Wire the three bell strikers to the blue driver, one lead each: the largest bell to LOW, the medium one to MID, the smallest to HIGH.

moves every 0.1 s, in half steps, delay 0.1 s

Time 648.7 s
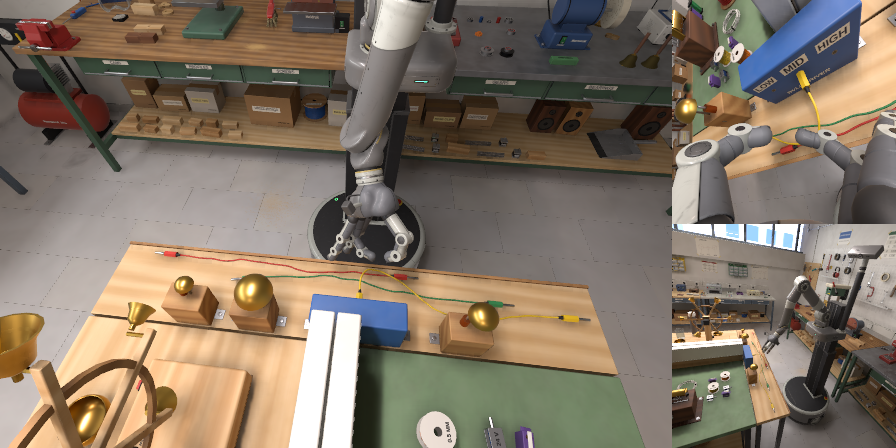C553 R525663347516572432427555541027t500473658i530622659m500524660r470623658e537519409

R506496502509504479500e396488527
R507498500510504478500e395494529
R506498502512504479500e395502531
R506498502512504479500e395506536
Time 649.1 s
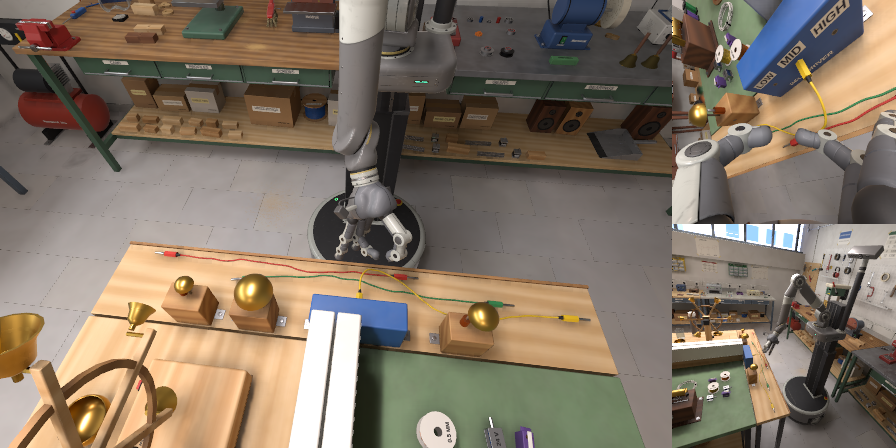C553 R527663348525573437439562548027t500473658i530622659m500524660r470623658e515516414

R509498501513506480500
R510500499514506478500
R510500499514506478500
R507500500514506478500
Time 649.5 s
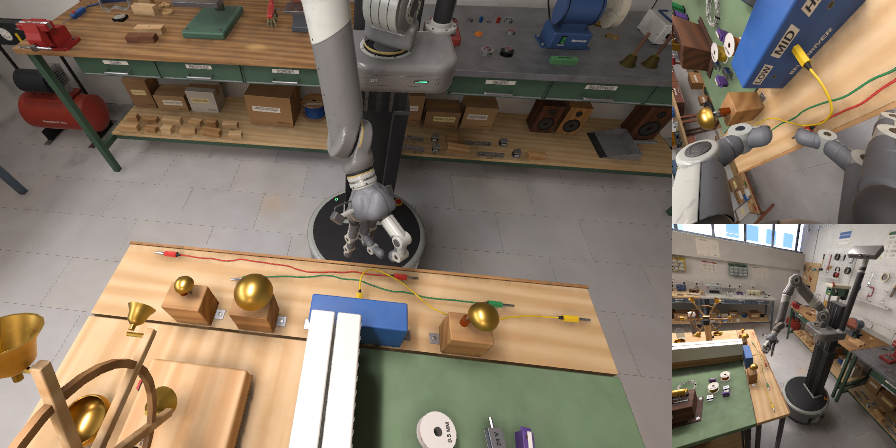C553 R529662348533575443451565558027t500473658i530622659m500524660r470623658e494519422

R512502501519506479500
R514504497525510476500
R515506496529512471500
R516508498534514470500e410598534
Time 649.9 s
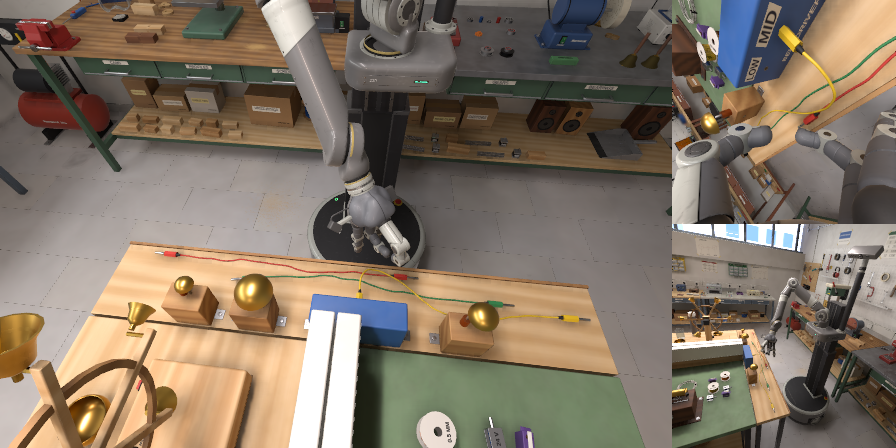C553 R533663348544578455470560574027t500473658i530622659m500524660r470623658e464536434

R517512499543518471500e456570505
R525518502549520473500e495542475
R522524503553520478500e524516453
R515528503554522483500e549496437
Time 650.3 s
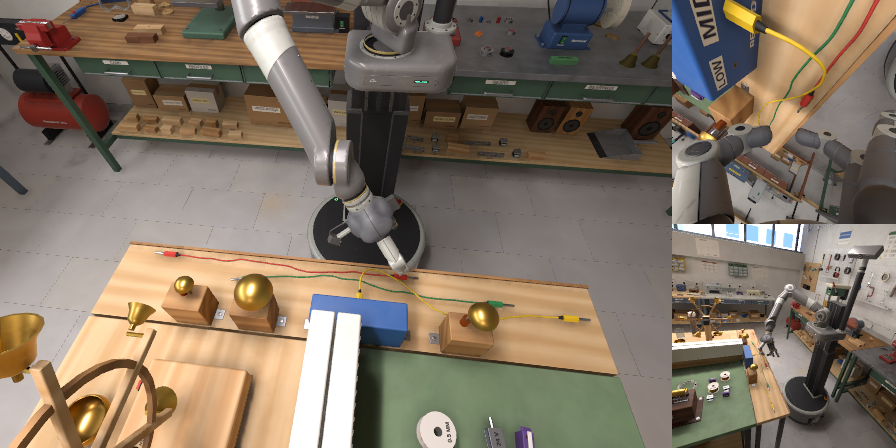C553 R536666349553580473490538592027t500473658i530622659m500524660r470623658e460545433

R512532503554524490500e567488427
R511534502550522497500e579486425
R507534500545520501500e581490429
R503536499529514503500e564502444
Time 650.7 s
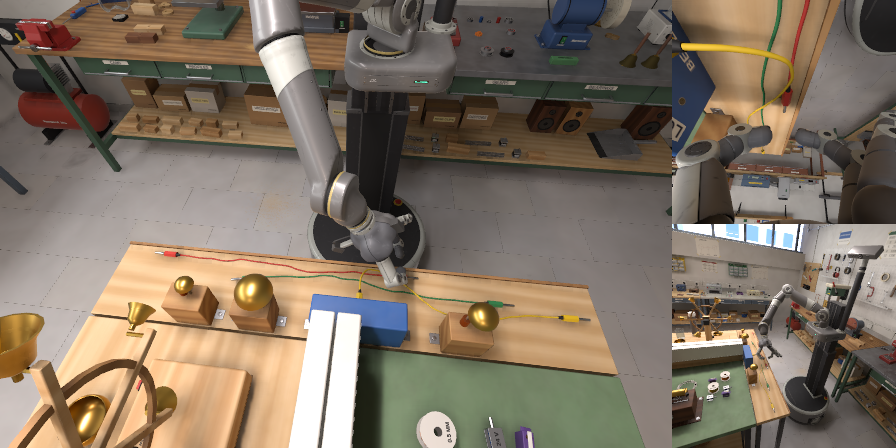C553 R539673350556583496509499600027t500473658i530622659m500524660r470623658e473544418

R502540501513506502500e539512463
R499530502e518512481
hold
hold
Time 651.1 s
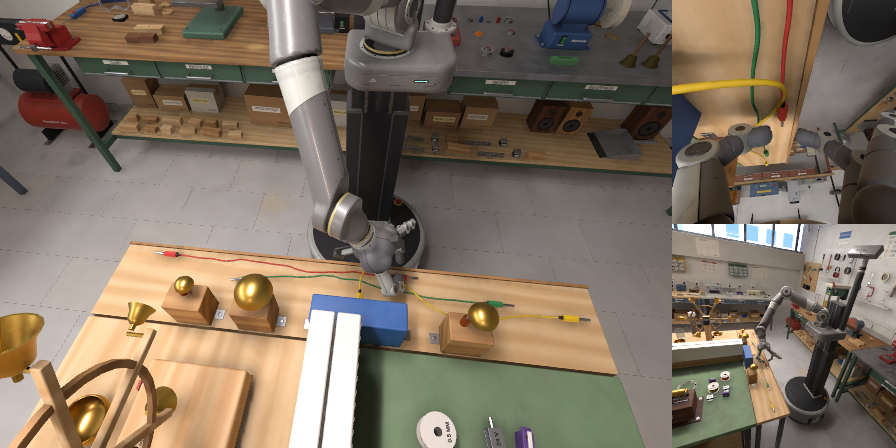C553 R539680350555583502513489598027t500473658i530622659m500524660r470623658e483546409

hold
R491514503497500501500
R481528504494500501500
R483532503
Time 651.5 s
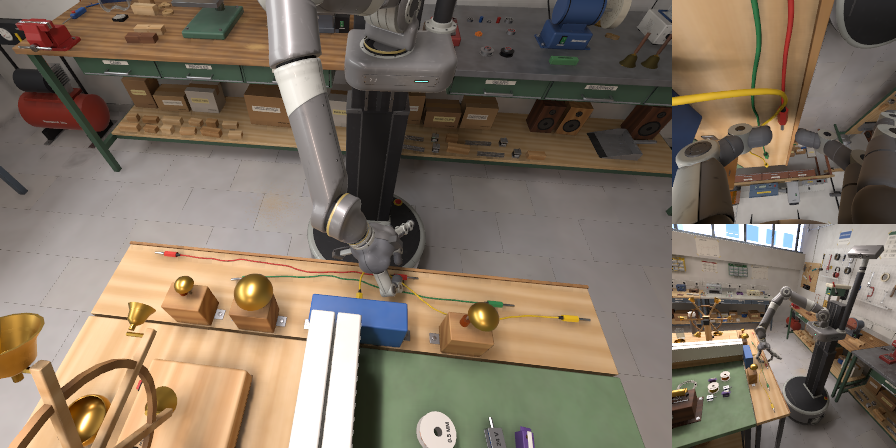C553 R538682350555584501513490599027t500473658i530622659m500524660r470623658e482547409

R493528500
R500518500
hold
hold
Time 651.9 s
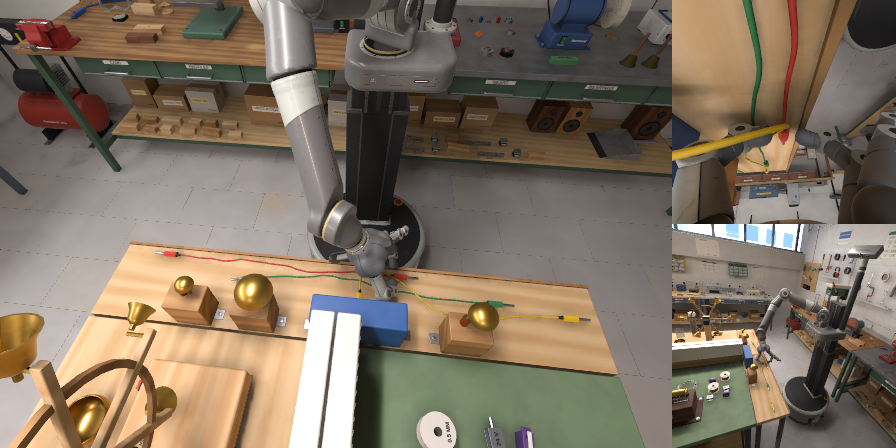C553 R536687350555584500513491599027t500473658i530622659m500524660r470623658e480551408

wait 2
Rt500499500m500501501
hold
R500498500
hold
R500494500
